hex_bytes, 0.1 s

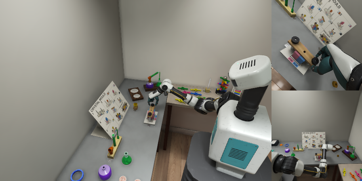R 123 867 1050, 0 100 -1, -100 0 1, 21, tips 15 22 125, 15 73 126, 6 43 74, -10 41 65, -21 40 59. Base. Camera 974, -2 56 83, 100 3 0

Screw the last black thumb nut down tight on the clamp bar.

8067FE7FC8067F87FEDB57FF84C8008067B680080080080080180080F800800800800800800
